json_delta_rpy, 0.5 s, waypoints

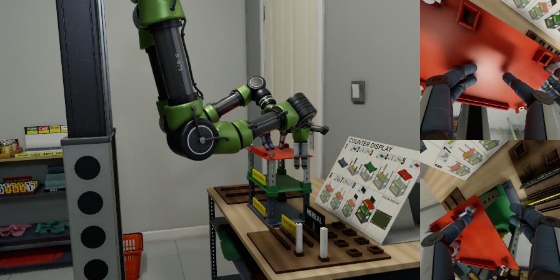R 538 42 236, 19 39 -90, -40 -80 -44, 61, tips 0 -37 145, 12 40 146, -12 40 147. L 499 177 259, 6 -14 -99, 34 -93 16, 43, tips 0 30 145, 12 -30 147, -12 -30 147. Base. Camera 23 -1069 474, 18 97 -14, 98 -19 -3

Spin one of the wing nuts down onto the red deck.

{"right": {"position": {"x": 24.9, "y": -29.2, "z": -2.0}, "rotation": {"roll": -0.2, "pitch": -0.1, "yaw": -0.1}, "grip": 0.53, "thumb": {"thumb_x": 0.0, "thumb_y": -5.4, "thumb_z": 0.0}, "index": {"index_x": 0.0, "index_y": 0.1, "index_z": 0.8}, "middle": {"middle_x": 0.0, "middle_y": 0.4, "middle_z": 0.0}}, "left": {"position": {"x": -1.4, "y": 0.3, "z": -13.5}, "rotation": {"roll": -1.2, "pitch": 0.0, "yaw": 0.0}, "grip": 0.41, "thumb": {"thumb_x": 0.0, "thumb_y": 0.1, "thumb_z": 0.0}, "index": {"index_x": 0.0, "index_y": -11.7, "index_z": 2.0}, "middle": {"middle_x": 0.0, "middle_y": -8.0, "middle_z": 3.0}}, "base": {"forward": 0.0, "left": -0.3, "turn_left": 0.0}}
